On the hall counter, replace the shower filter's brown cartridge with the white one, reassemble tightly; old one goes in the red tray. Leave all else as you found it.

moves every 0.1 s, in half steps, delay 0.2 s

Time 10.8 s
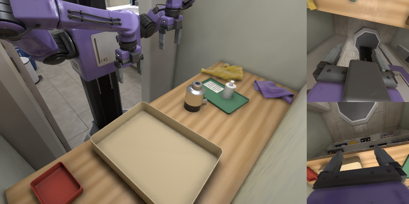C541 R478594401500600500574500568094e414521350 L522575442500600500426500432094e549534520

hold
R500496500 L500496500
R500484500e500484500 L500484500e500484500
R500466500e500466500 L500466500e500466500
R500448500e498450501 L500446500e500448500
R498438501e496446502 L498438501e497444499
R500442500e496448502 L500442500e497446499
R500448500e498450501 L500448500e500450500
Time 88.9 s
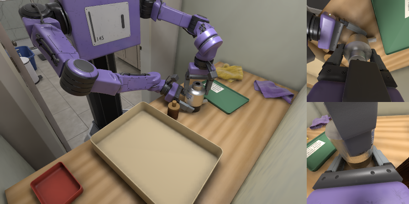C541 R551621388588536468466500406077e447564354 L549605389500600500600500493079e560559471

hold
hold
L498500501500508500500
hold
L498500501500510500500
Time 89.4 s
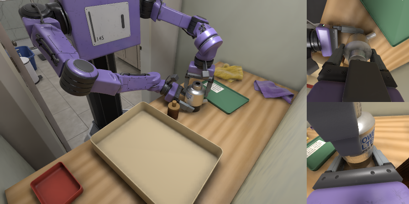C541 R551621388588536469467500406077e446564354 L549605389499600500594500467079e560560471

L498500501500524500500
L498498501500542500500e495516498
L498498501500556500500
L498500501500558500500
L498500501500546500500
hold
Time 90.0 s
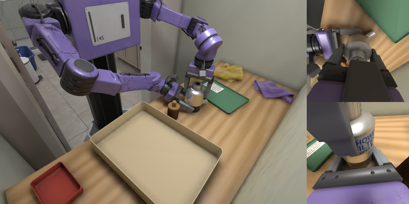C541 R551621388588536468466500406077e447565354 L549605389500600500590500457079e559562471

hold
hold
R499496503500490500513 L498498501500510500515
hold
R498500501
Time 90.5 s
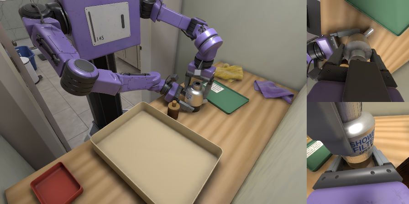C541 R551621388588536468466500406077e447565354 L549605389499600500580500440079e559562471

hold
R496500502 L500496500
R476494509 L501478502
R451486519 L501452502
R436482524 L500418500
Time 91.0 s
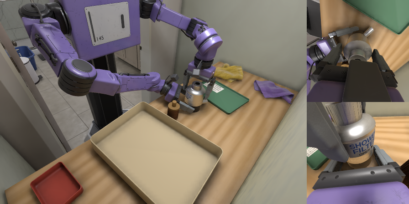C541 R551620388589536472470500405090e446564353 L549604389499600500578501437094e559562471

R439480525498500501500 L502398504500498500500e512442492
R459478517495498509500 L516402525500490500500e516440515
R480474509492494521500 L535422550500480500500e517454541
R494464501487488537500 L553450575500470500500
R496454500483484548475 L561470586500466500500
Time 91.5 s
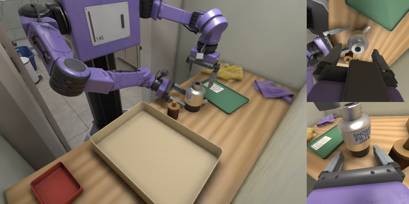C541 R539617393589537472471499404090e442561349 L550588390500600500579500438094e561553471

R492446497480478556500 L555486578503470501500
R488440493481476558500 L542490560503476501500
R485436487484472559500 L523496534
R484436481487470557500 L510498515500494500500
R483440473489468556500
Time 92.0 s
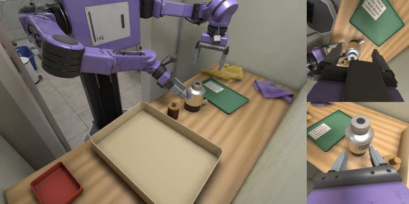C541 R538607392575562476487479403065e444543347 L561581406499600500590501457094e564547487

R479446466491466555500
R475458457493464556500
R472470449497462555500
R468490442501462553500
R466506438502460552500
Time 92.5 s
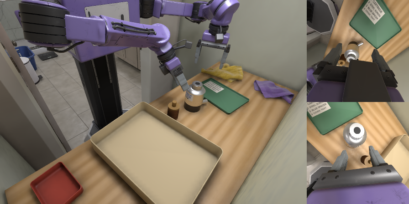C541 R534594386548586485521471407065e442524347 L562581408499600500591500459094e564546489

R467520445504458551500
R471526454505458548500
R478528468508464540500
R484526481508472531500
R491516491
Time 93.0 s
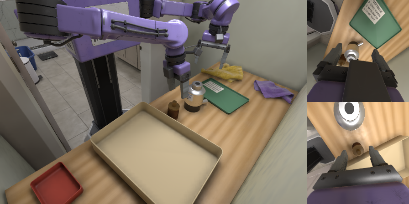C541 R527595374515599496557488418065e442522348 L562581408499600500591500459094e564546489

R496508495502492508500
hold
hold
hold
hold
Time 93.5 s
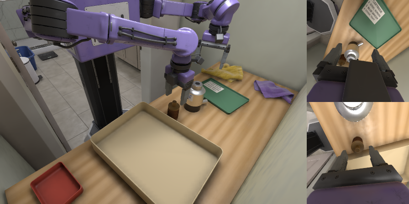C541 R525599371500600501568500426065e446524351 L562581408499600500591501459094e564546489

hold
hold
hold
hold
R499500498
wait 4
Re505478511
R499500503e509454524
Re514434540
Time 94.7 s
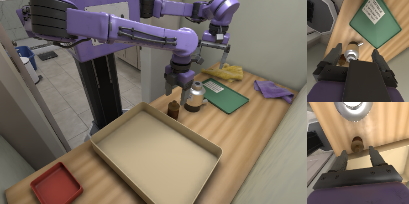C541 R525599371500600501567500426065e446524351 L562581408499600500591501459094e564546489

Re515432546
Re517432554
Re518440558
R499500498e518444562
Re520452566 L500500500
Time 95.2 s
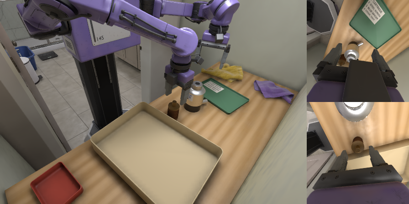C541 R525599372500600500567500426065e448512358 L562581408499600500591501459094e564546489

Re519460564
hold
hold
R500500500
hold
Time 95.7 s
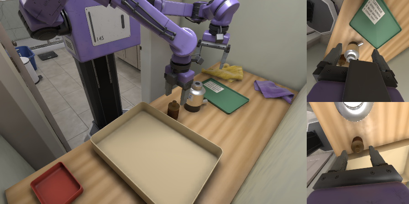C541 R525599371500600500567500426065e452502371 L562581408499600500591501459094e564546489

R500500500
hold
R498512501
R496538500498500501500e515514504
R496562500e521526503
R498572501e525534501
